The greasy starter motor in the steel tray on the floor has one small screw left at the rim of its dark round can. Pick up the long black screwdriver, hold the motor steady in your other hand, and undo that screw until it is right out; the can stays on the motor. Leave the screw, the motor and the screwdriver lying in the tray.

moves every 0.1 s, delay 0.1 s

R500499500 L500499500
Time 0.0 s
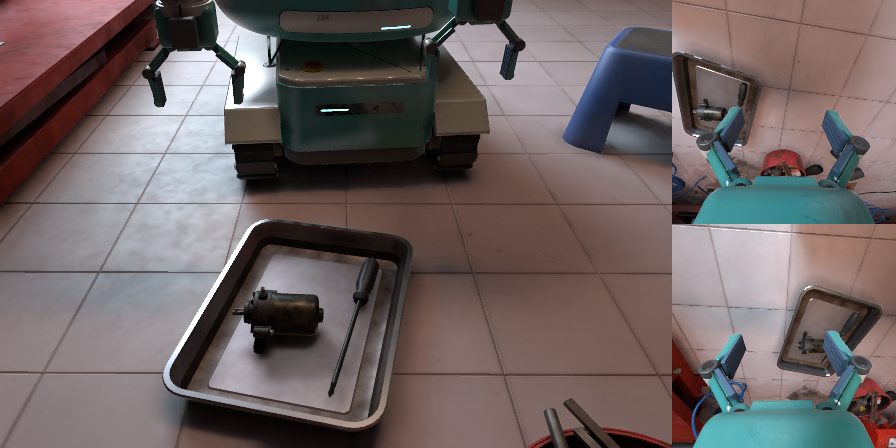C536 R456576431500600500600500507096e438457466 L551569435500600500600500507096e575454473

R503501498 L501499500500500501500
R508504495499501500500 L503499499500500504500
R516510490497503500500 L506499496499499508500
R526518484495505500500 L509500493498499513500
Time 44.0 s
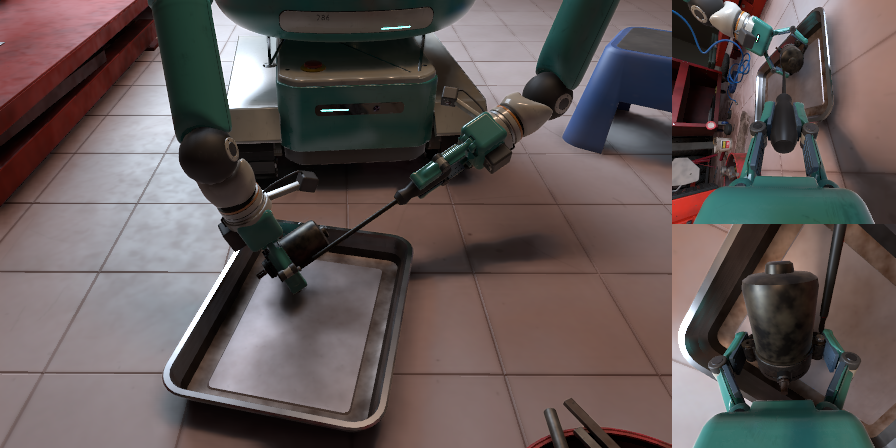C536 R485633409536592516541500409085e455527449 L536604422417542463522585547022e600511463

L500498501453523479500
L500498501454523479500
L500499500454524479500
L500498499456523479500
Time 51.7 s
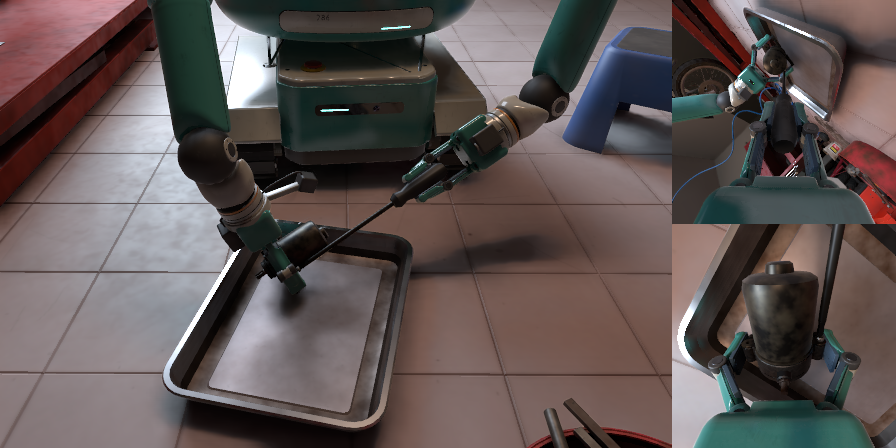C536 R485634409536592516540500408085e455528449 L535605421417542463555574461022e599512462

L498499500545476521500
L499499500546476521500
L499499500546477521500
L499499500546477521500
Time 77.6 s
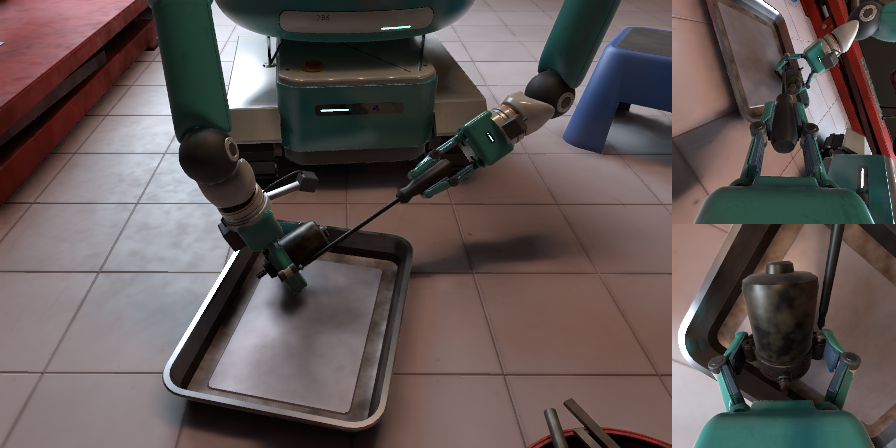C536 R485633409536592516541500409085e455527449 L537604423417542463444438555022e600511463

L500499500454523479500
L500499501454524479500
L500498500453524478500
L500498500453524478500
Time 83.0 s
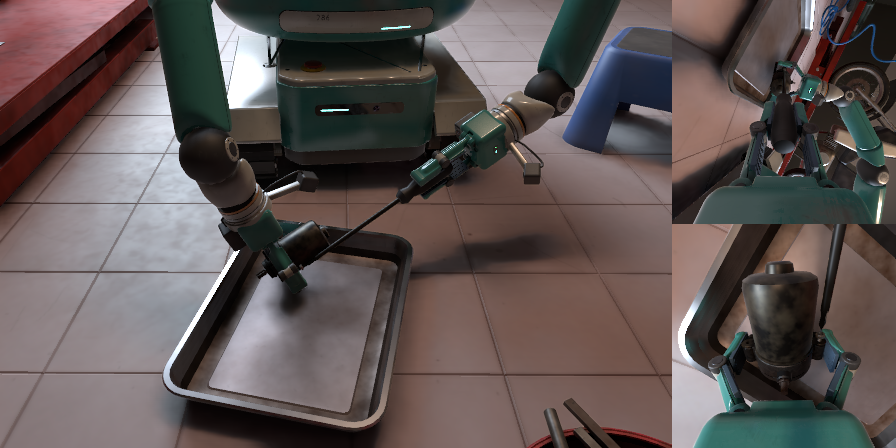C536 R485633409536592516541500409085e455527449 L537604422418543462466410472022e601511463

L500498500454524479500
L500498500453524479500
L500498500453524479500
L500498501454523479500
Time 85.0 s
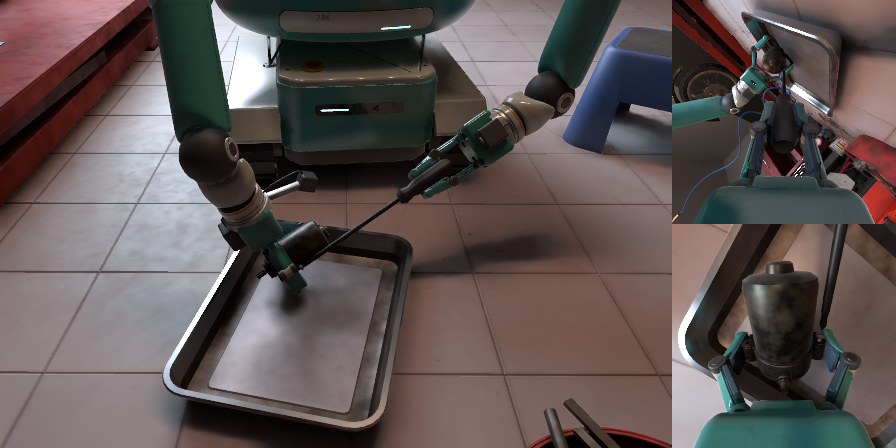C536 R485633409536592516541500409085e455527449 L537604423417542462556557440022e601511463

L498499499489506495500
L497500499
L496500499
L496500498
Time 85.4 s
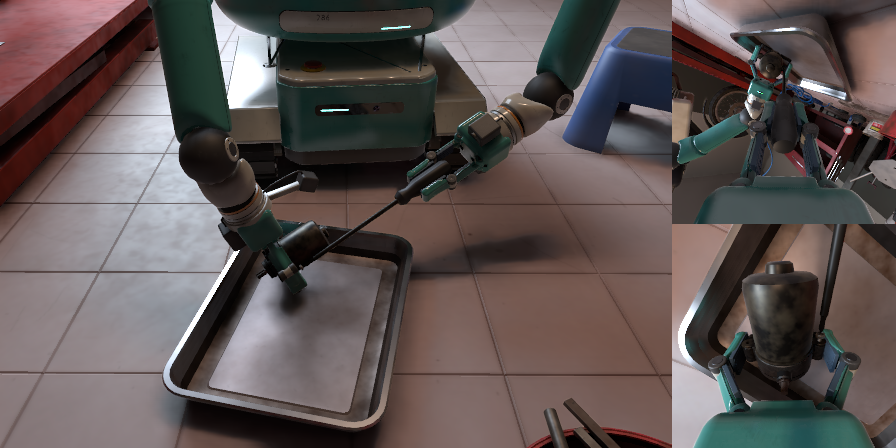C536 R485633409536592516541500409085e455527449 L536604422417542463553538424022e600512463

hold
hold
hold
L499499500519490508500
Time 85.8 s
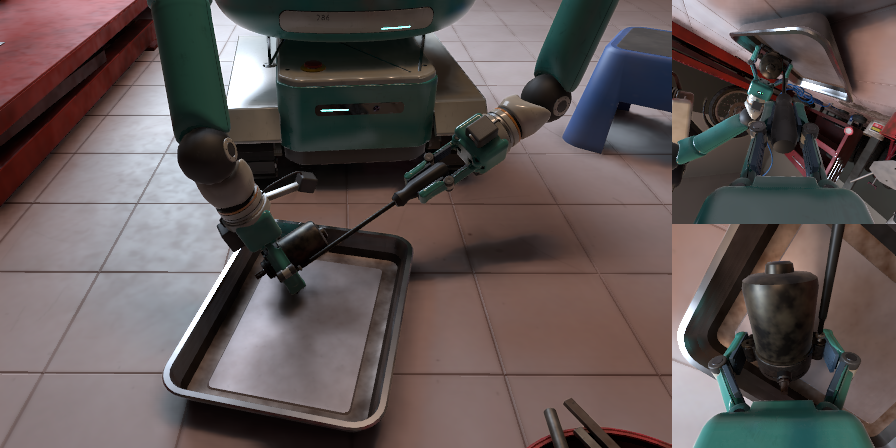C536 R484633409536592516540500408085e455528449 L536605422417542463553538424022e599512462

L499499500537481517500
L499499500545477520500
L499499500546476521500
L499499500546476521500
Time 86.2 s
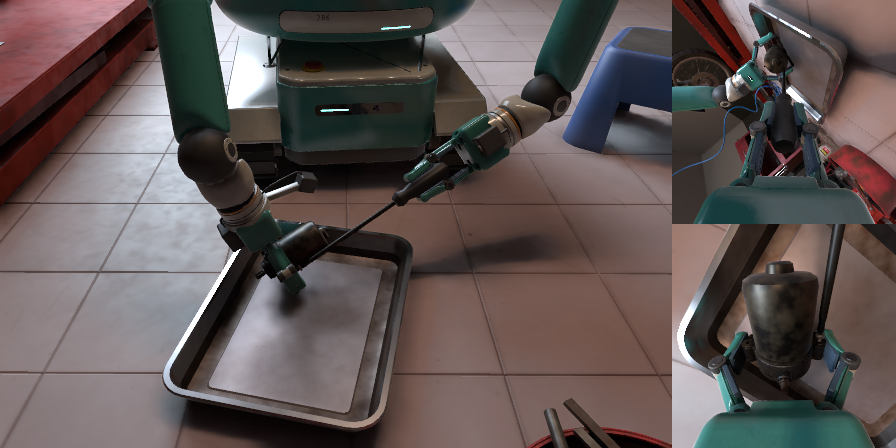C536 R485634409536592516540500408085e455528449 L536605422417542463554579470022e599512462

L499499500546477521500
L499499500546477521500
L498499500546476521500
L498499500546476521500
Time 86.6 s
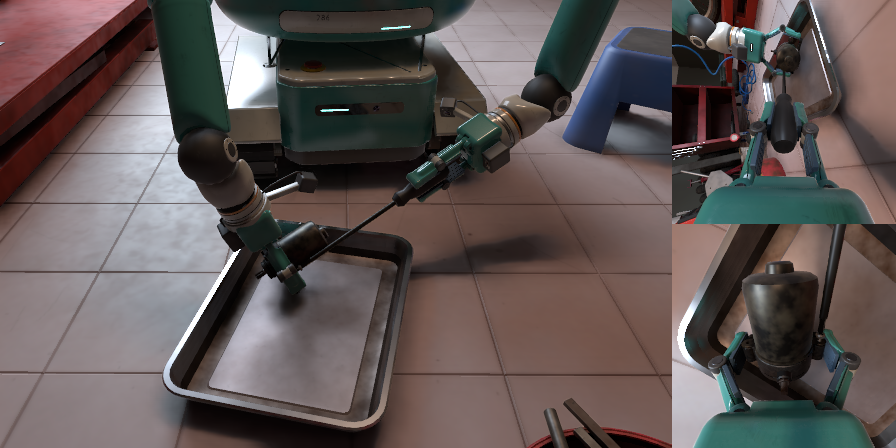C536 R485634409536592516540500408085e455528449 L536605422417542463525587543022e599512462

L499499500546477521500
L499499500546477521500
L499499500546477521500
L499499500546477521500
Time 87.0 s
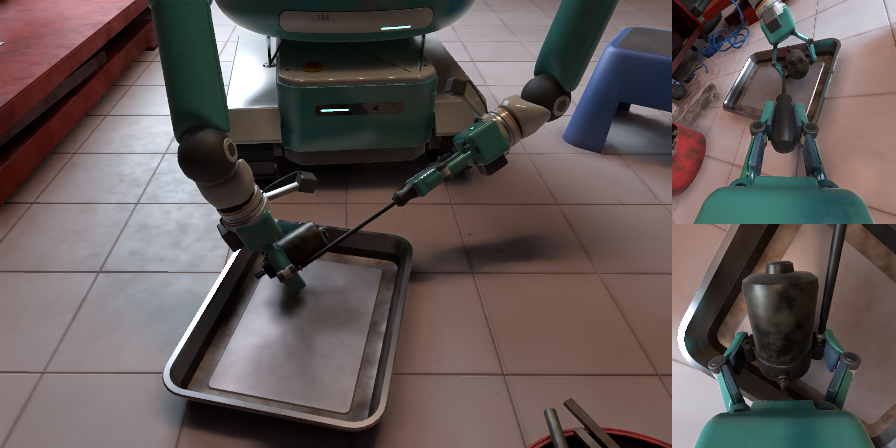C536 R484634409536592516540500408085e455528449 L536605422417542463480541589022e599512462

L498499500546477521500
L498499500546477521500
L498499500546477521500
L499499501546477521500
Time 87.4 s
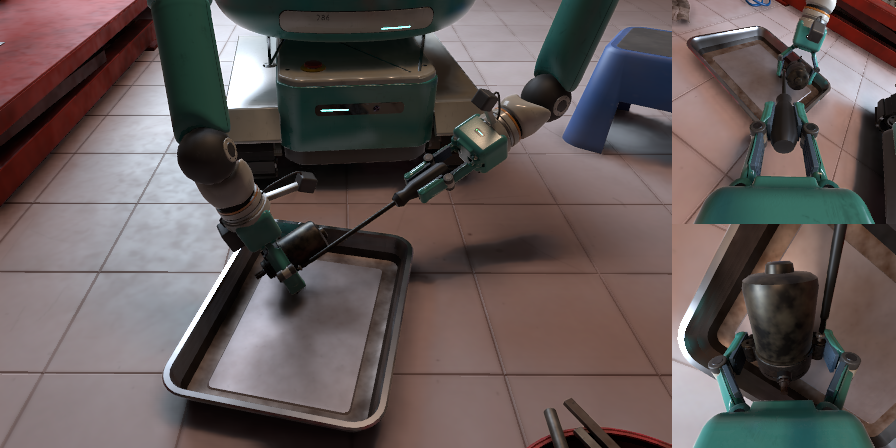C536 R484634409536592516540500408085e454528449 L536605422417542463448469580022e599512462

L499499501546477521500
L498499500546477521500
L498499500546477521500
L498499500546477521500
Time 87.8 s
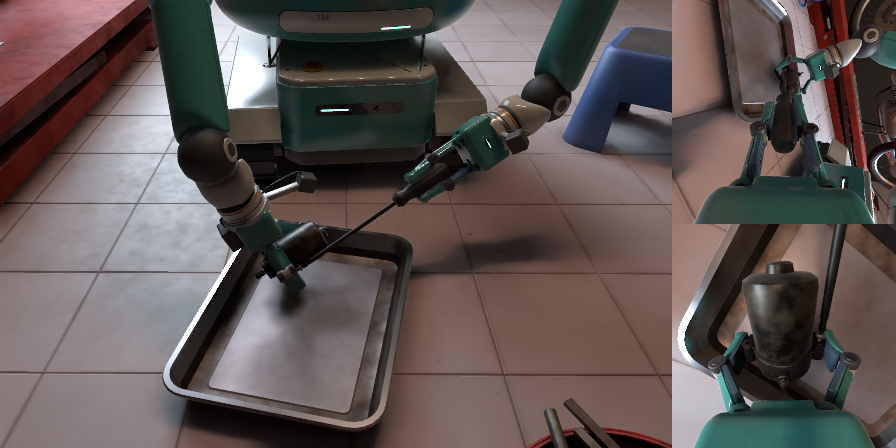C536 R484634409536592516540500408085e454528449 L536605422417542463448417521022e599512462

L499499501546476521500
L499499501546476521500
L499498500542479519500
L503497501521490509500
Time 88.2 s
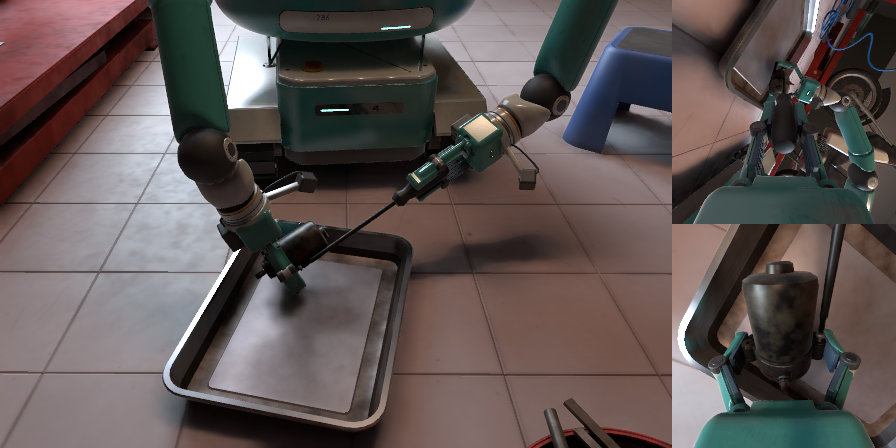C536 R485633409536592516540500408085e455528449 L536605422417542462480416449022e599512462

L506495503496502498500
L505496503474513489500
L502497501460520482500
L500498500455523479500
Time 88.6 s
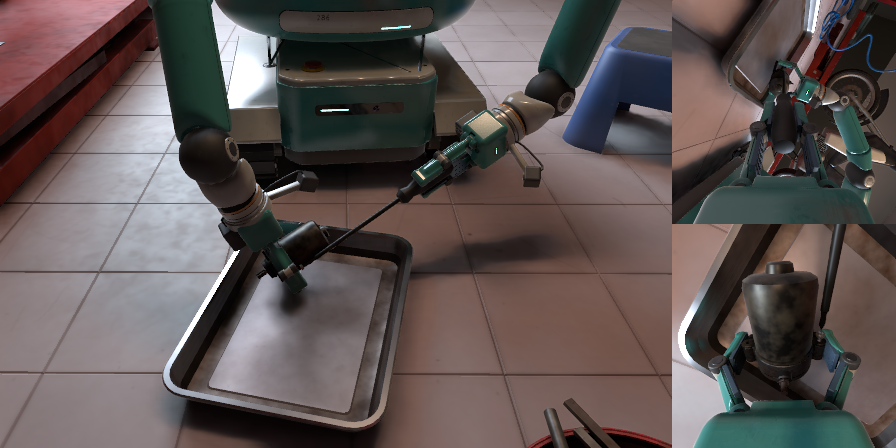C536 R485633409536592516541500409085e455527449 L537604423417542463471411464022e601511463

L500498500454524479500
L500498500454524479500
L500498500453524479500
L500498500453524479500
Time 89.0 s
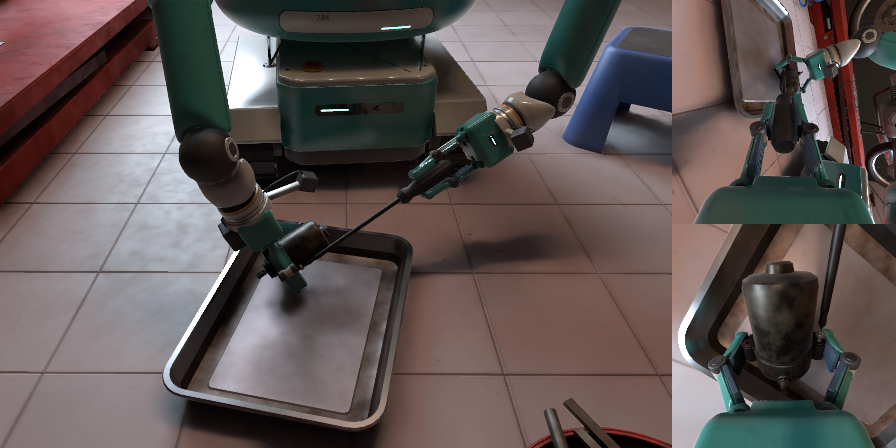C536 R485633409536592516541500409085e455527449 L537604422417542463445426538022e601511463

L500498501454524479500
L500498501454523479500
L500498500453523479500
L500498500453524479500
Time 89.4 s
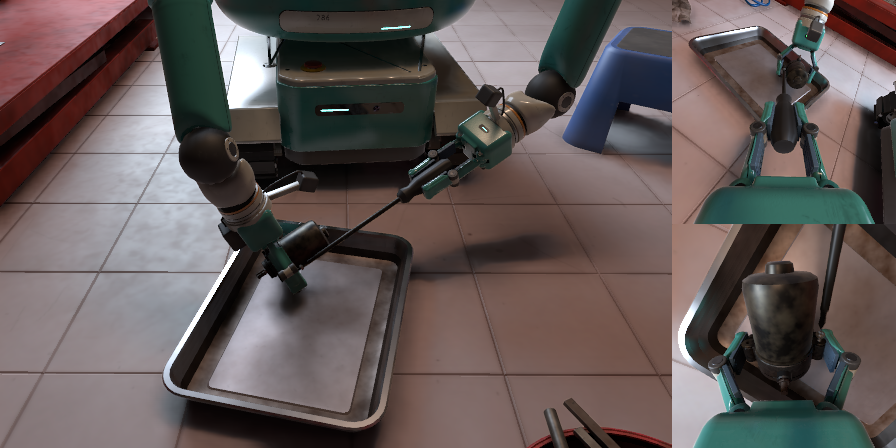C536 R485633409536592516541500409085e455527449 L537604423417542463454488588022e601511463

L500498500454524478500
L500498500454523478500
L500498500454524479500
L500498500454524479500
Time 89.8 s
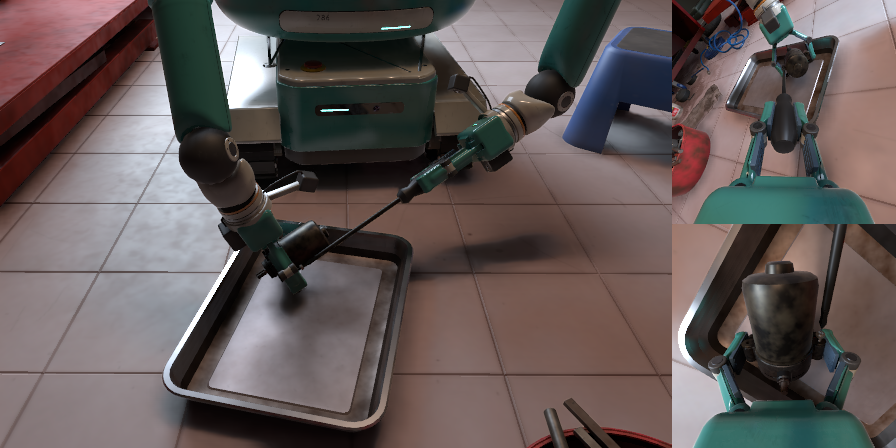C536 R485633409536592516541500409085e455527449 L537604423418542462494559581022e601511463

L500498500453524479500
L500498501453524479500
L500499501454523479500
L500499500454523479500
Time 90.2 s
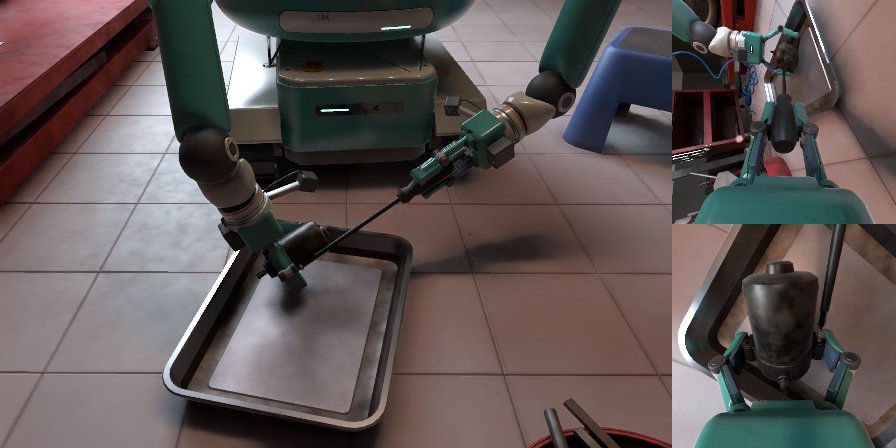C536 R485633409536592516541500409085e455527449 L537604423417542463537591520022e601511463

L500498500454524478500
L500498500453524478500
L500498500455523480500
L499499500466517485500
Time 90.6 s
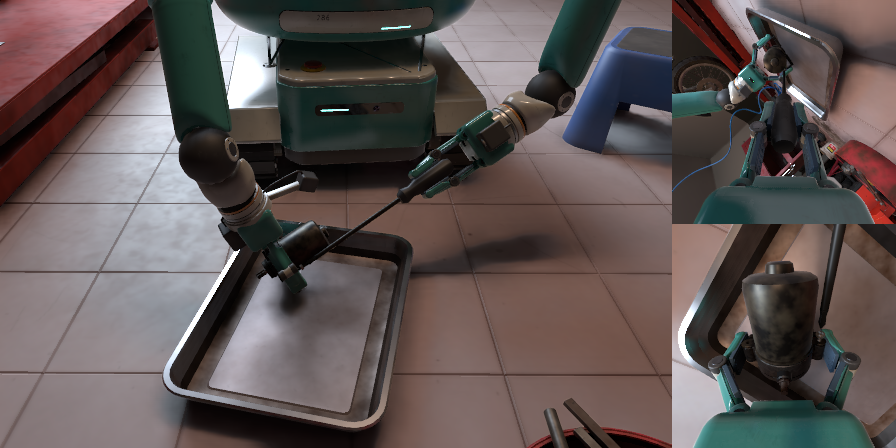C536 R485633409536592516541500409085e455527449 L537604423417542463556563447022e601511463

L499499499478511490500
L497499499489505495500
L497499499
L496500499
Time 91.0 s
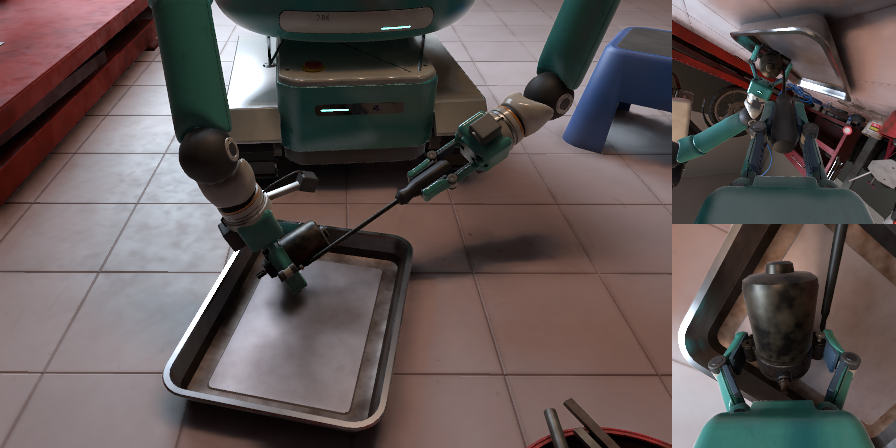C536 R485633409536592516541500409085e455527449 L537604422417542462554538424022e600512463

L497500498500500500500
L498499499
L498499500
hold
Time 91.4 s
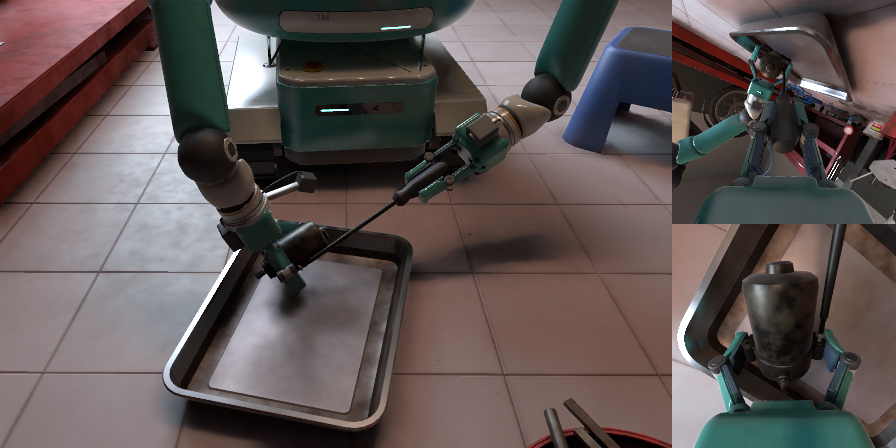C536 R485633409536592516540500408085e455528449 L536605422417542462553538424022e599512462

hold
L499499500519491508500
L499499500538481517500
L499499500545477521500
L499499500546477521500
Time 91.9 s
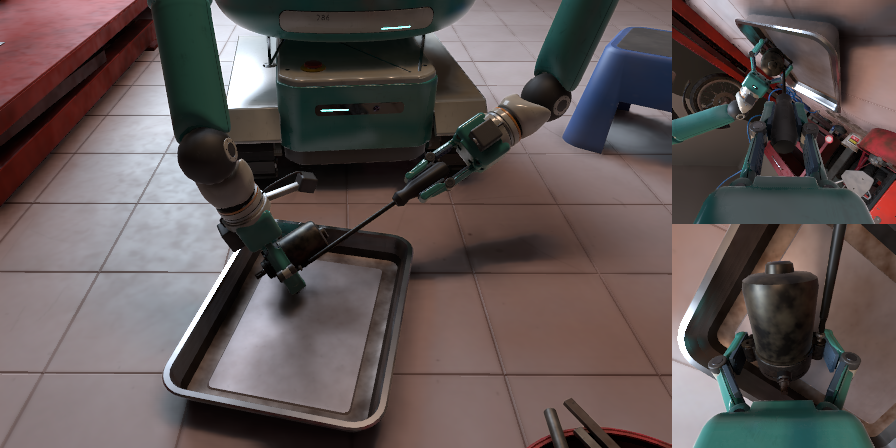C536 R484634409536592516540500408085e455528449 L536605422417542463556562445022e599512462

L499499500546477521500
L498499500546477521500
L498499500546476521500
L499499500546476521500
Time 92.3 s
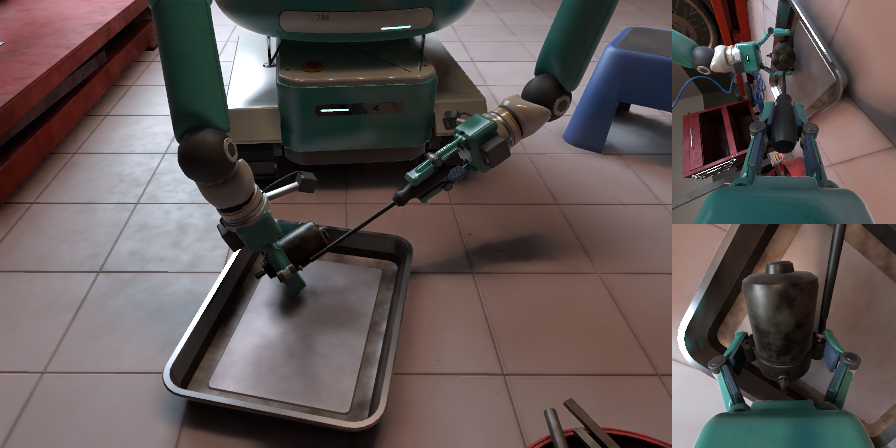C536 R484634409536592516540500408085e455528449 L536605422417542463539591516022e599512462

L499499500546477521500
L499499500546477521500
L499499500546476521500
L499499500546476521500
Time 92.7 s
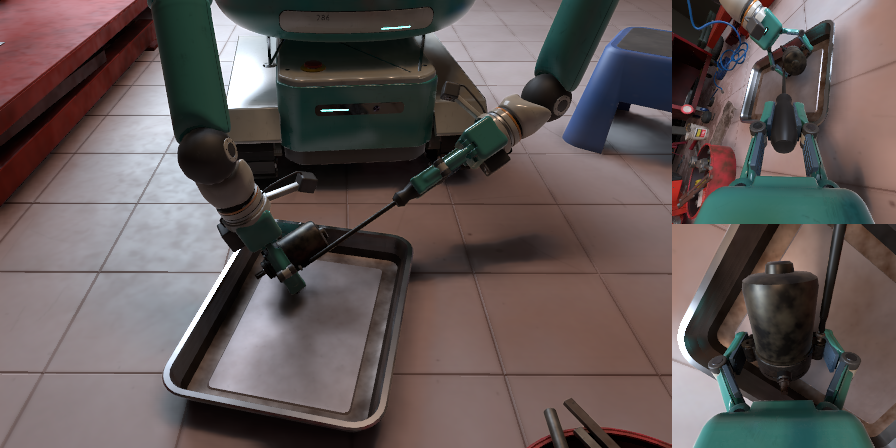C536 R484634409536592516540500408085e455528449 L536605422417542463497563577022e599512462

L499499500546477521500
L499499500546477521500
L498499500546476521500
L498499500546476521500
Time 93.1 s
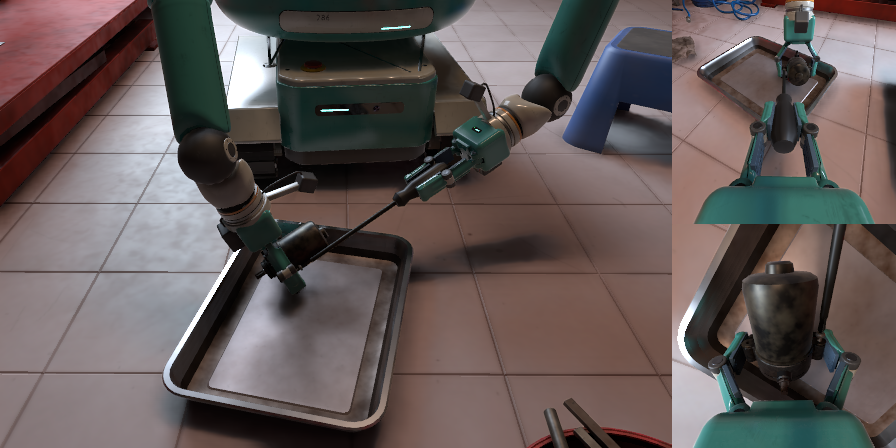C536 R485634409536592516540500408085e455528449 L536605422417542463458496590022e599512462

L499499500546477521500
L499499500546477521500
L499499500546476521500
L499499500546476521500
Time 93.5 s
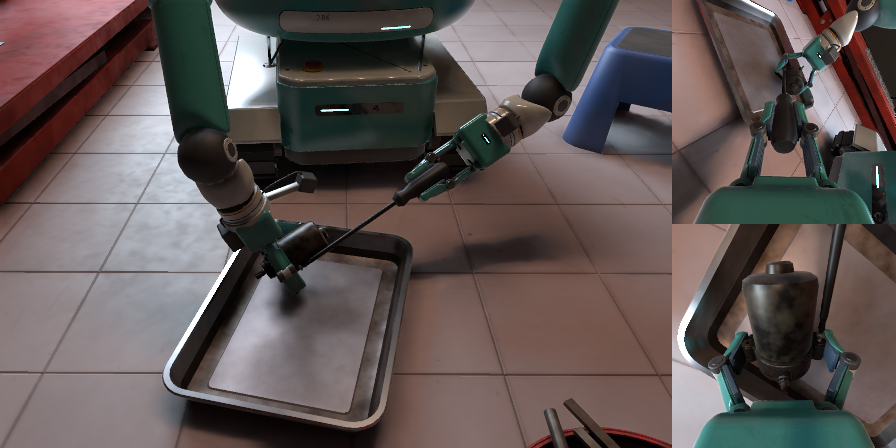C536 R484634409536592516540500408085e454528449 L536605422417542463444432547022e599512462

L499499500546477521500
L499499500545477521500
L498499500546476521500
L499498500542478519500
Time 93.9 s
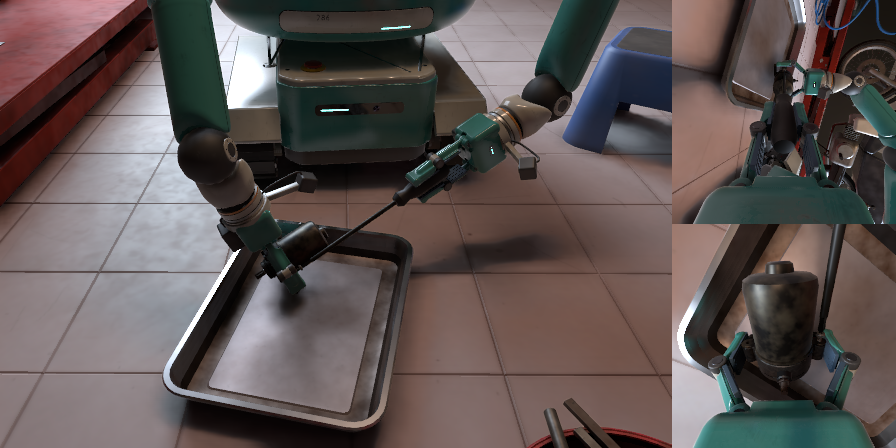C536 R484634409536592516540500408085e455528449 L536605422417542463466410475022e599512462

L503497502521490509500
L506495503496502498500
L505495502474513488500
L502497501460520482500
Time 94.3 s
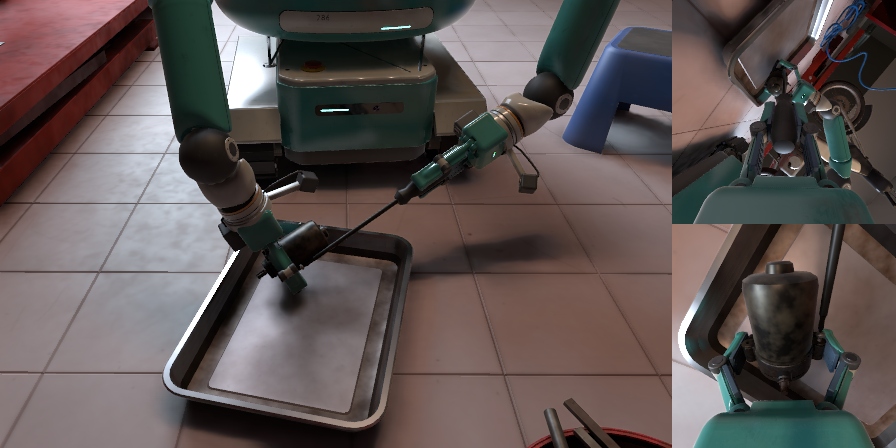C536 R485633409536592516541500409085e455527449 L537604422417542463484419444022e600511463

L500498501455523479500
L500498500454524479500
L500498500454524479500
L500499500454524479500
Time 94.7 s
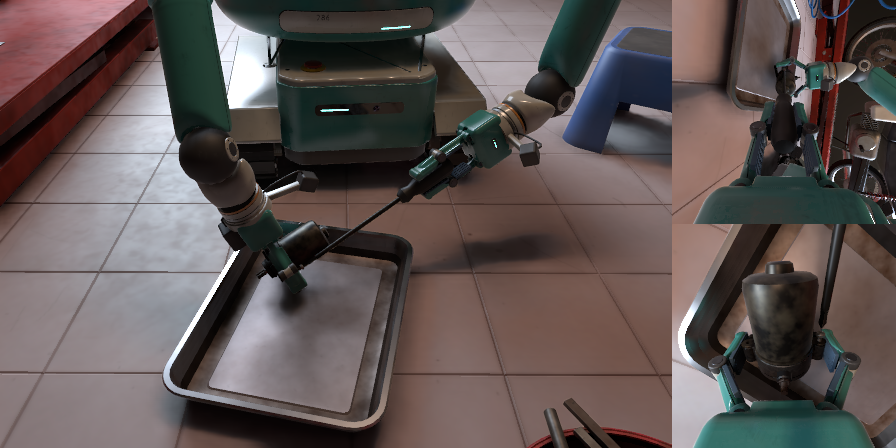C536 R485633409536592516541500409085e455527449 L538604423418542463451414510022e601511463

L500498500453524479500
L500498500453524479500
L500498501454523479500
L500498501454523479500
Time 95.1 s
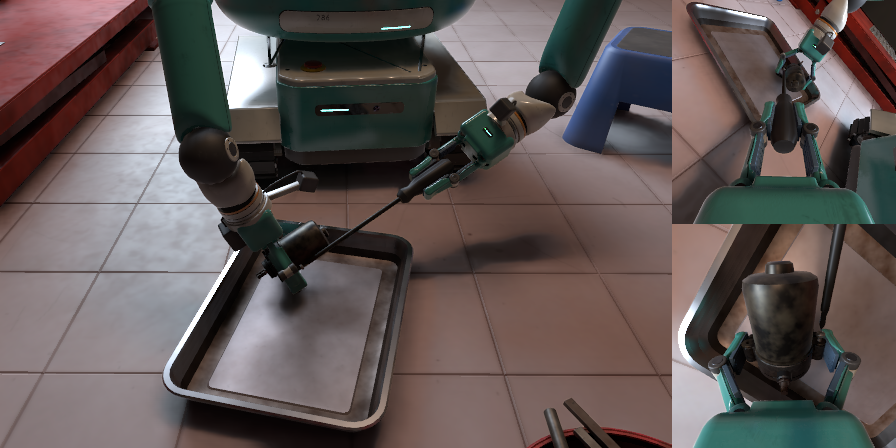C536 R485633409536592516541500409085e455527449 L538604423417542463447462575022e601511463

L500498500453524479500
L500498500453524478500
L500498500454524478500
L500498500454524479500
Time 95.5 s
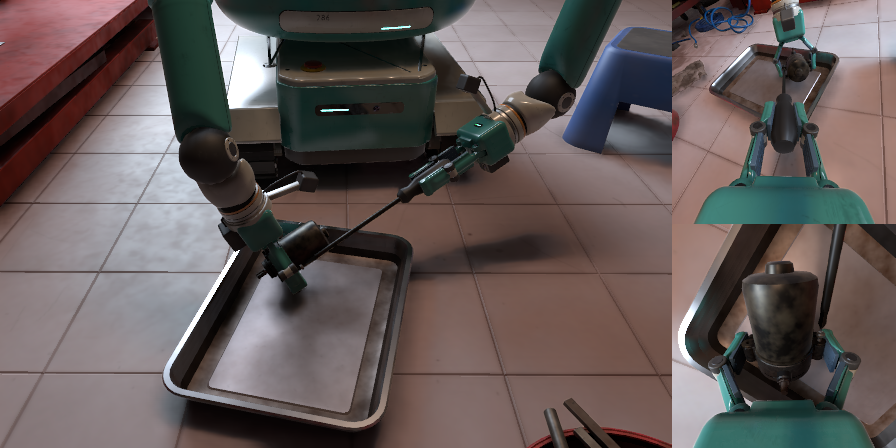C536 R485633409536592516541500409085e455527449 L538604423417542463477535591022e601511463

L500498500454524479500
L500499500454523479500
L500498500453523479500
L500498500453524479500
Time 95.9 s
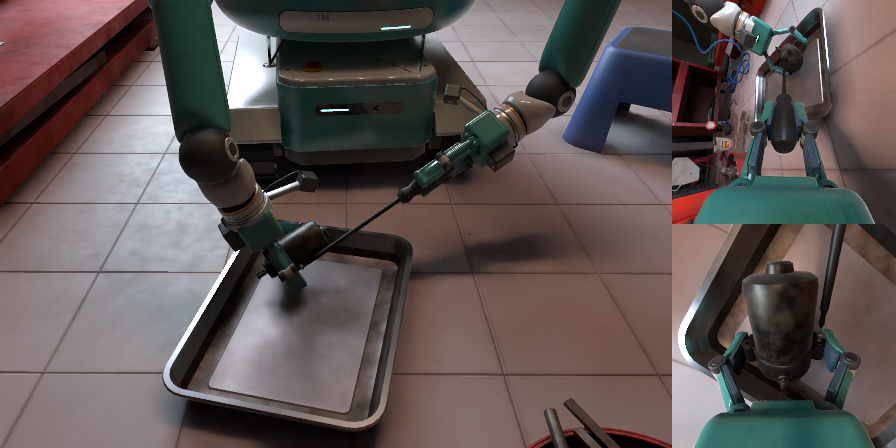C536 R485633409536592516541500409085e455527449 L538604423417542463522585547022e601511463

L500498500454524478500
L500498500454524478500
L500498501454524479500
L500498501456523480500
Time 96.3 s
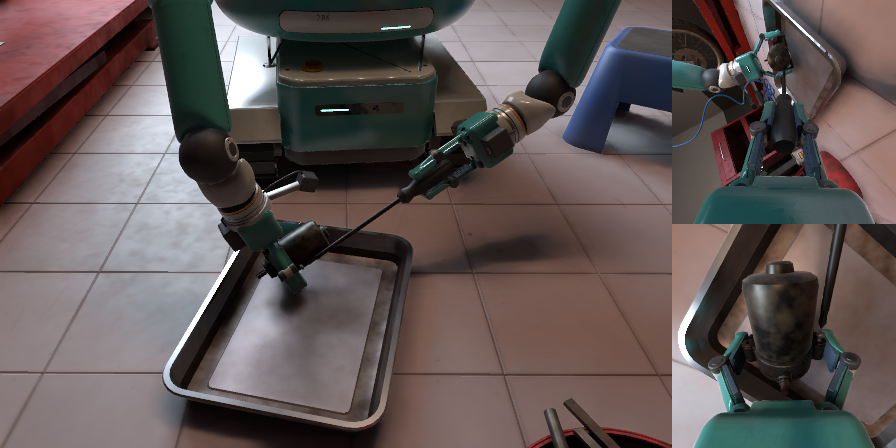C536 R485633409536592516541500409085e455527449 L538604423418543463554580473022e601511463

L499499500466517485500
L499499499478511490500
L498499499489505495500
L497499499
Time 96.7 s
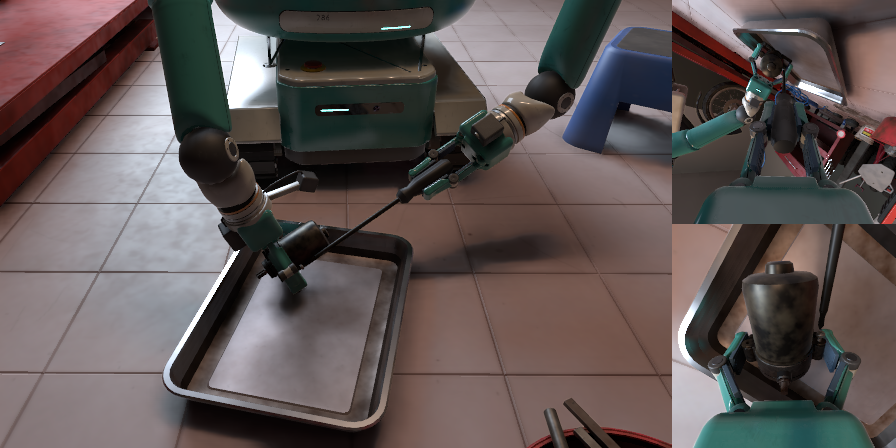C536 R485633409536592516541500409085e455527449 L537604423417542463554541427022e601511463

L496500499499500500500
L496500498
hold
L498499499
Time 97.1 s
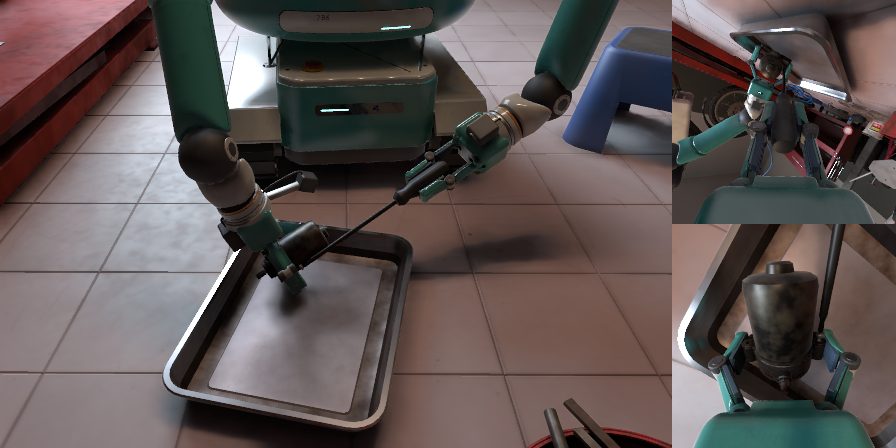C536 R485633409536592516540500409085e455528449 L536605422417542462554538424022e599512462

hold
hold
L499499500519490509500
L499499500537481517500
L499499500545477521500
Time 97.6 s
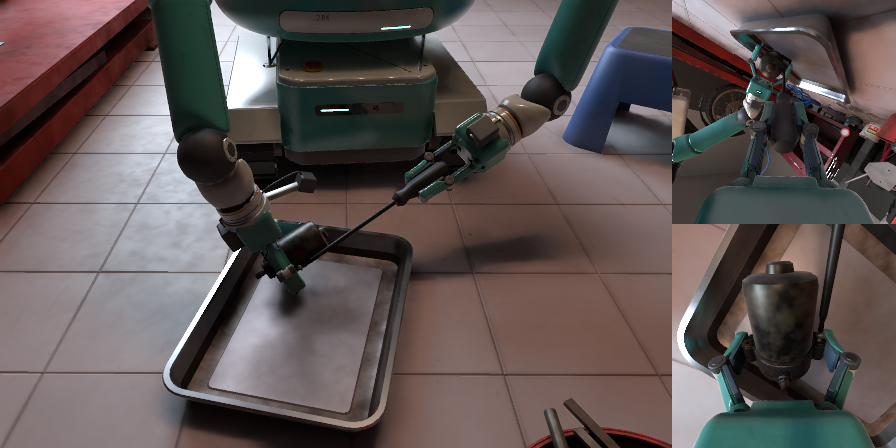C536 R484633409536592516540500408085e454528449 L536605422417542463555548432022e599512462

L499499500546477521500
L499499500546477521500
L499499500546476521500
L499499500546476521500
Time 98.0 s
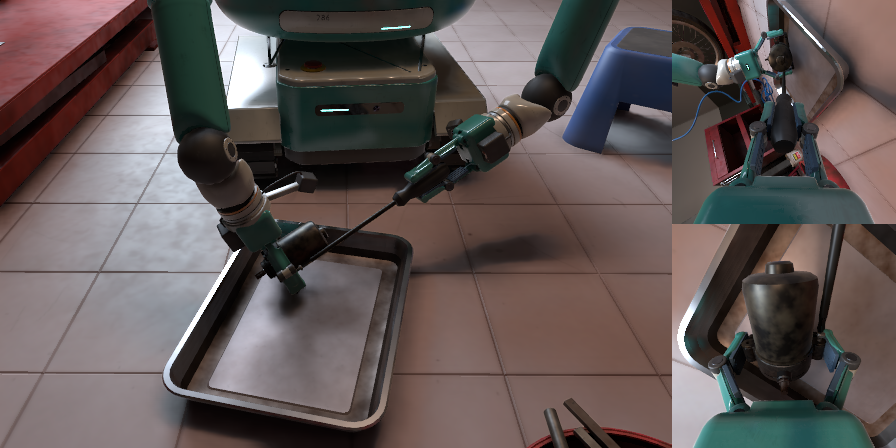C536 R484634409536592516540500408085e455528449 L536605422417542463546589497022e599512462

L499499500546477521500
L499499500546477521500
L499499500546476521500
L499499500546476521500
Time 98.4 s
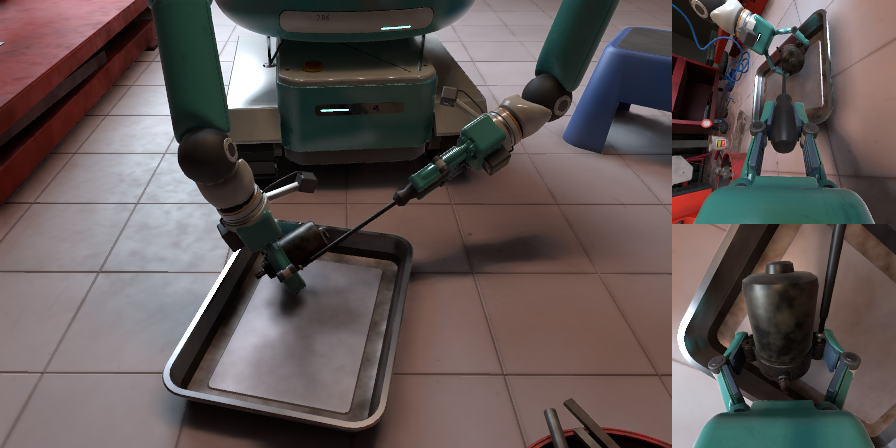C536 R484634409536592516540500408085e455528449 L536605422417542463509575565022e599512462

L499499500546477521500
L499499500546477521500
L498499500546477521500
L498499500546477521500
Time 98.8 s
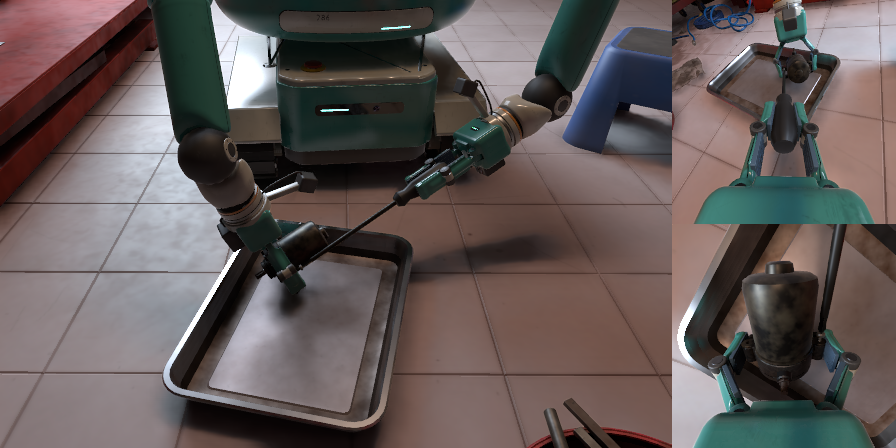C536 R485634409536592516540500408085e455528449 L536605422417542463466515593022e599512462

L498499500546477521500
L499499501546477521500
L499499501546477521500
L499499500546477521500
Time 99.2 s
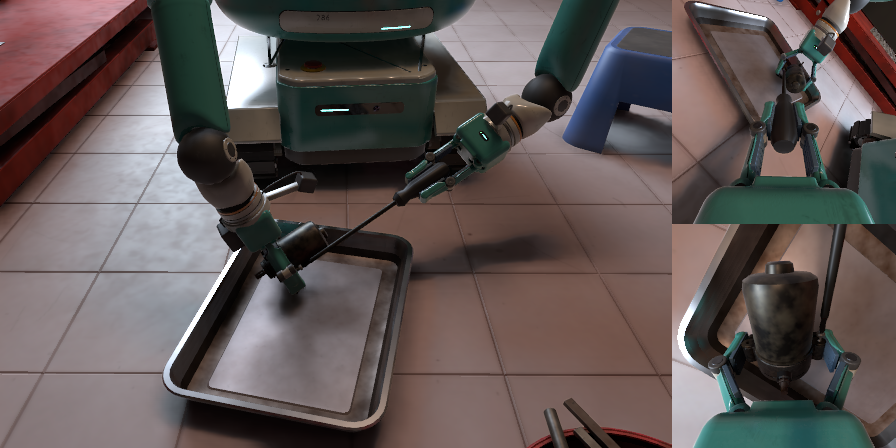C536 R484634409536592516540500408085e454528449 L536605422417542463444445562022e599512462

L498499500546477521500
L498499500546477521500
L498499501546477521500
L498499500546477521500
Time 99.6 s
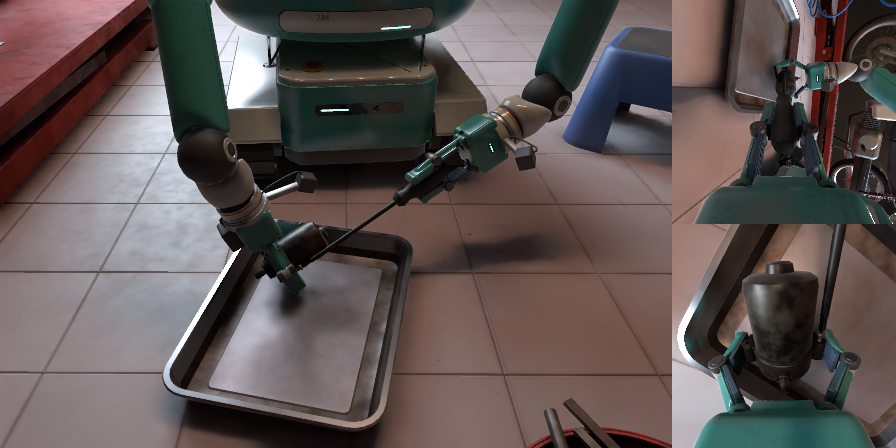C536 R484633409536592516540500408085e454528449 L536605422417542463457410493022e599512462

L499498501542479519500
L503496502521490509500
L506495503496502498500
L505496502474513488500
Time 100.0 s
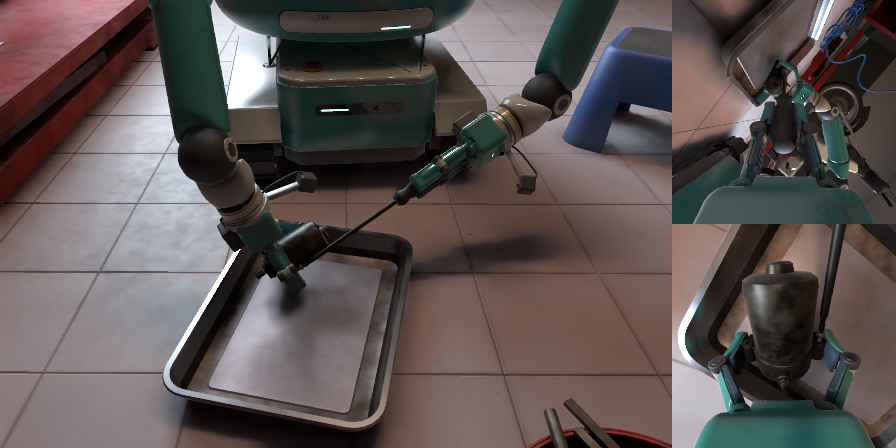C536 R485633409536592516541500409085e455528449 L536604422417542463487421440022e600511462

L502497501460520482500
L500498501455523480500
L500498501454524479500
L500498500454524479500
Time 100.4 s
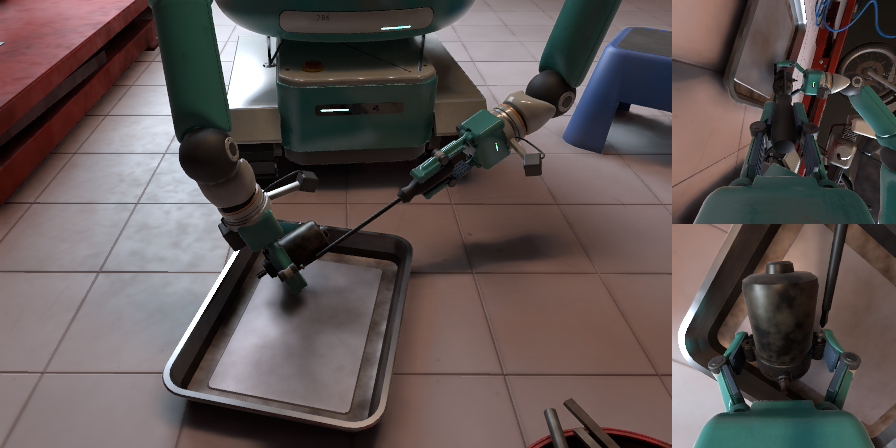C536 R485633409536592516541500409085e455527449 L538604423417542463458410491022e601511463

L500498500454524479500
L500498500453523479500
L500498500453523479500
L500499500454524479500
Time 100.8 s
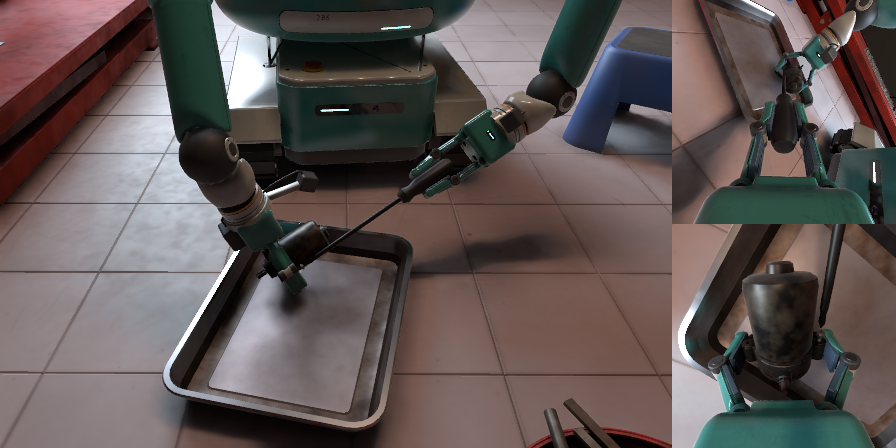C536 R485633409536592516541500409085e455527449 L538604423417542463444445562022e601511463

L500499500454524478500
L500498500453524478500
L500497500453524479500
L500498501454524479500
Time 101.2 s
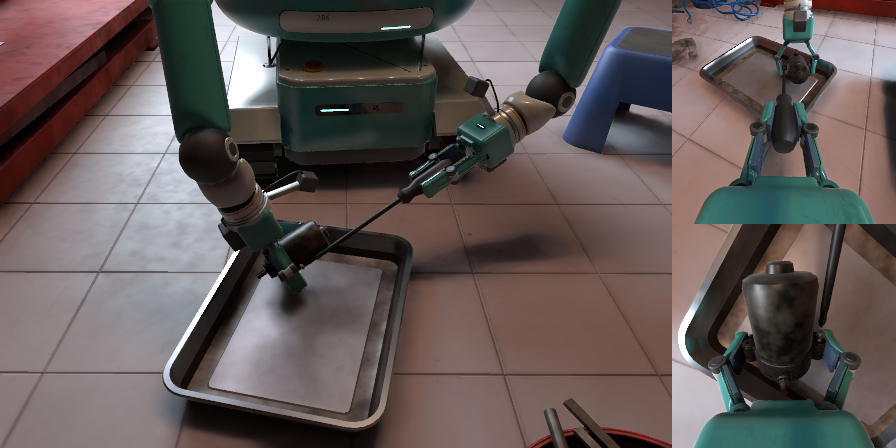C536 R485633409536592516541500409085e455527449 L538604423418543463467517593022e601511463

L500498501454523479500
L500498500454523479500
L500498500454524479500
L500498500453524479500
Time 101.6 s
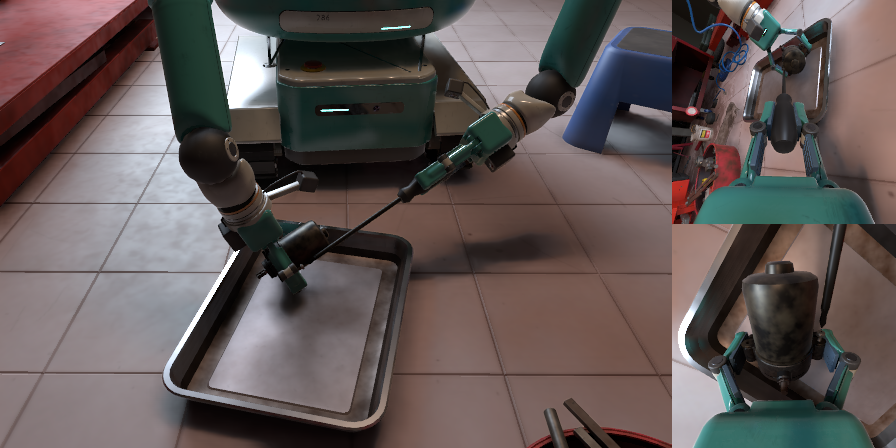C536 R485633409536592516541500409085e455527449 L538604423418542462511577563022e601511463

L500498500453524479500
L500499500454523478500
L500498500454523478500
L500498500454524479500
